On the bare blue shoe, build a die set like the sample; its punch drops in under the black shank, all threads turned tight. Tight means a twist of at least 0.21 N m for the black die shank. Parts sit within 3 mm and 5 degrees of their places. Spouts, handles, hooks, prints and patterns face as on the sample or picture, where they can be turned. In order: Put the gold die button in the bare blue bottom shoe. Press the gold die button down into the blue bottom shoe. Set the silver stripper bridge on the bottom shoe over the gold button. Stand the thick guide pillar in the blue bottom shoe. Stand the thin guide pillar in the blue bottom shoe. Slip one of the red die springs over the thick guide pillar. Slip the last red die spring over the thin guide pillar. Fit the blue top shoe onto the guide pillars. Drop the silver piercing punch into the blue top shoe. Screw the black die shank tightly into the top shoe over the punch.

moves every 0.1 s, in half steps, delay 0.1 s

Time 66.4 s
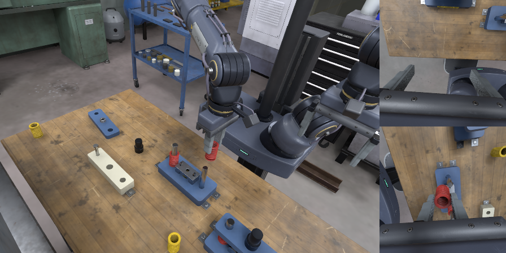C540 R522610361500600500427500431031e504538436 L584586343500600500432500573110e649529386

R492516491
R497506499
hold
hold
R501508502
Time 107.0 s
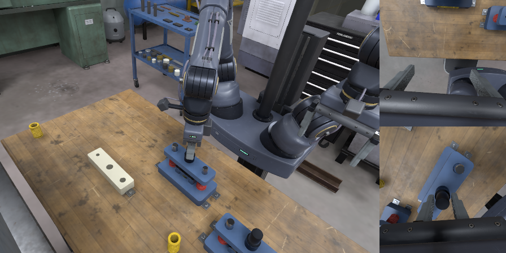C540 R511623370499600501503499600033e523529439 L584586343500600500432500573110e649529386

R499500503500388500500
R499498503500388500500
R499498503500388500500
R499498503500388500500
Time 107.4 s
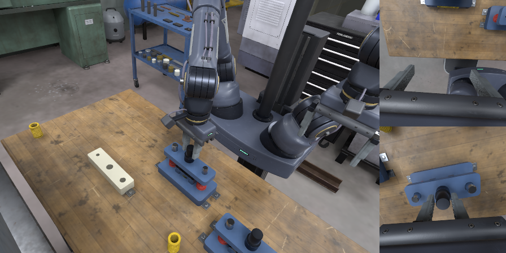C540 R511623370499600500428499569033e517530440 L584586343500600500432500573110e649529386

R502498503500388500500
R501498502500388500500
R501500502500390500500
R501500502500390500500
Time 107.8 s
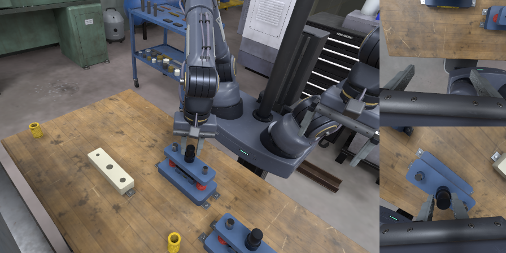C540 R511623370499600500400499493033e510532442 L584586343500600500432500573110e649529386

R499500503500388500500
R499498503500388500500
R501498502500390500500
R501500502500388500500
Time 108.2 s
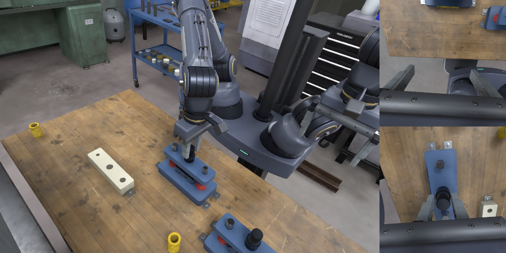C540 R511623370500600500446500416033e503535443 L584586343500600500432500573110e649529386

R502500503500388500500
R502498503498386501500
R499498503498390501500
R499500503500400500500
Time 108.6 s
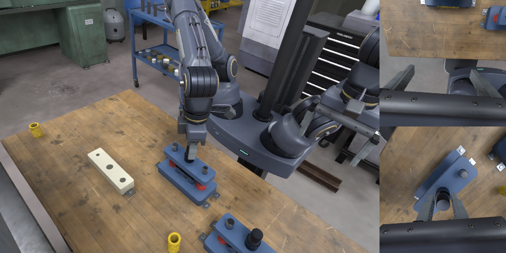C540 R511623370500600499517499401033e498538443 L584586343500600500432500573110e649529386

R501500502500440500500
R501498502500480500500
hold
hold
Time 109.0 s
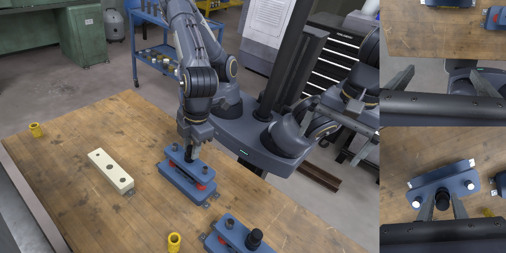C540 R511623370500600500552500414033e495540443 L584586343500600500432500573110e649529386

R499500503500502500467
hold
hold
hold
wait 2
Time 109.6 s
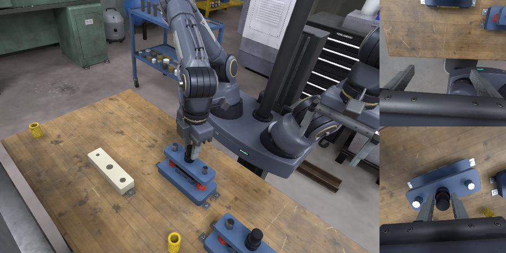C540 R511623370500600500551500414030e495540443 L584586343500600500432500573110e649529386

hold
hold
R501498502500510500500
R501498502500550500500
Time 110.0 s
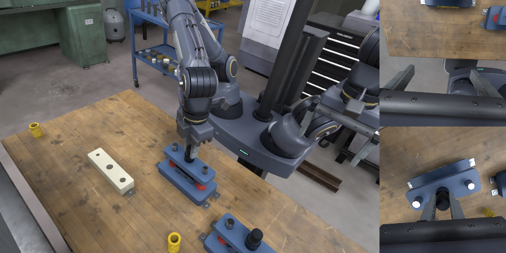C540 R511623370500600500550500414024e495540443 L584586343500600500432500573110e649529386

R501498502500590500500
R501498502500608500500
R502498503500612500500
R502498503500614500500
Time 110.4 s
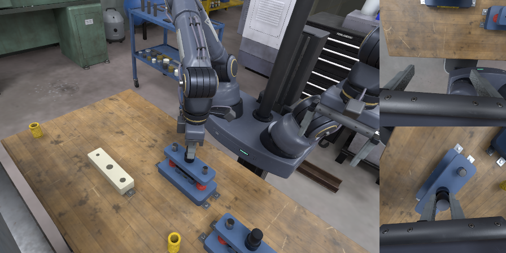C540 R511623370500600500488500401024e499538443 L584586343500600500432500573110e649529386

R502498503500610500500
R500498504500612500500
R500498504500614500500
R500498504500610500500
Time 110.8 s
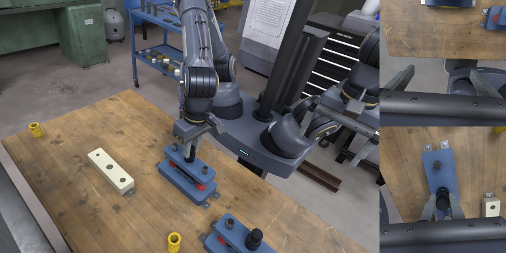C540 R511623370499600500418499443024e505534443 L584586343500600500432500573110e649529386

R502498503500610500500
R502498503500610500500
R502498503500610500500
R503498505500612500500
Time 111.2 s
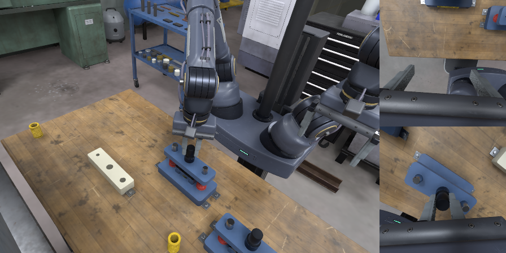C540 R510623370499600500402499522024e512532441 L584586343500600500432500573110e649529386

R503498505500612500500
R503498505500610500500
R503498505499610498500
R505498504499614498500
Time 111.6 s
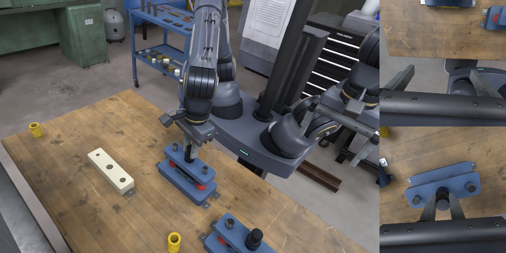C540 R510623370499600500451499587024e518530440 L584586343500600500432500573110e650529386

R504498502502610499500
R504498502502610499500
R504498502500610500500
R504498502500612500500
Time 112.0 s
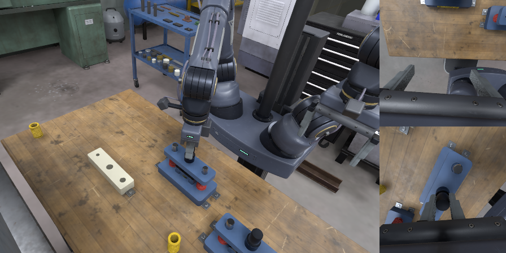C540 R510623370500600501532499595024e524529438 L584586344500600500432500573110e650529386

R504498502500610500500
R504498502500610500500
R504498502500612500500
R504498502500612500500e530502492
